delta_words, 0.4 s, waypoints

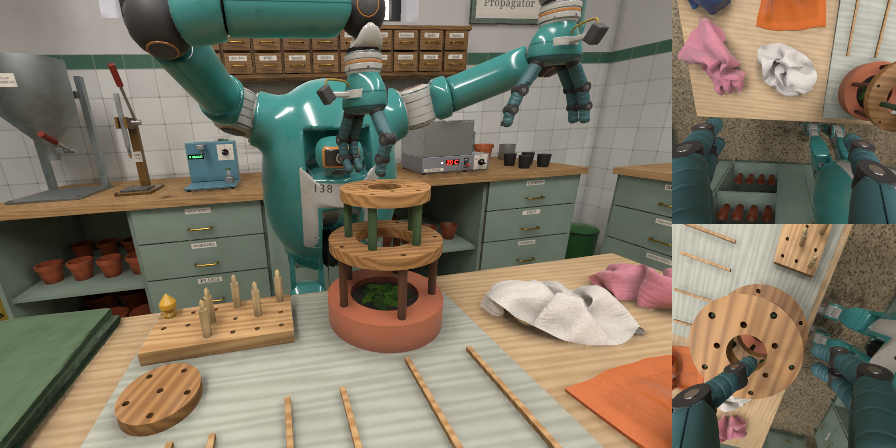R 50 72 562, 2 100 0, -53 1 85, 59, tips 0 -38 145, 12 38 147, -12 38 147. L 380 3 611, 0 100 0, -98 0 -19, 126, tips 0 75 145, 12 -74 147, -12 -74 147. Base. Camera 1160, -1 30 95, 100 4 0

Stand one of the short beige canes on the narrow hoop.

R left 46 up 1 near 5 close 28t500516500i500485500m500483499 L left 1 tipaway 0 B500500500
